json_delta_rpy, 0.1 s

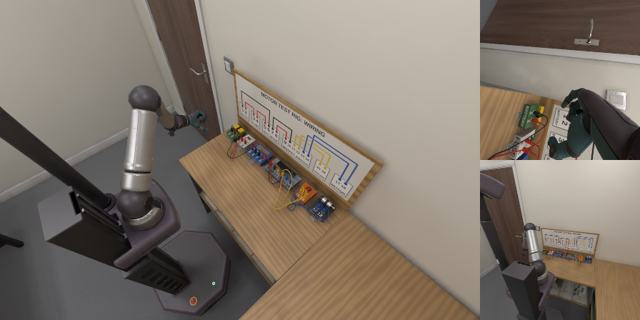R 548 354 985, 63 -49 -60, 61 79 -1, 41, tips 15 8 117, 15 86 118, 6 44 74, -10 40 66, -21 39 60. Base. Camera 174 -523 1862, 33 50 -80, 78 -62 -7

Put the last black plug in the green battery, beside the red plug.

{"arm": {"position": {"x": 1.0, "y": -0.2, "z": -0.9}}}
